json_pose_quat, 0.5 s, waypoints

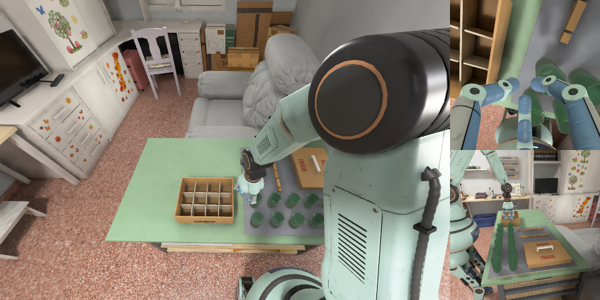R 348 139 919, 0 2 -100, -19 -98 -2, 18, tips 0 -17 146, 15 9 147, -15 8 147. Base. Camera 45 214 1567, 64 4 -77, 6 -100 0
{"arm": {"position": [0.348, 0.139, 0.919], "rotation": [0.010, -0.996, 0.094, 0.000], "gripper": 0.018, "thumb": [0.000, -0.017, 0.146], "index": [0.015, 0.009, 0.147], "middle": [-0.015, 0.008, 0.147]}, "base": [0.000, 0.000, 0.000]}

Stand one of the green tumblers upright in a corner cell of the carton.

{"arm": {"position": [0.346, 0.070, 0.908], "rotation": [0.002, -0.989, 0.150, 0.002]}}
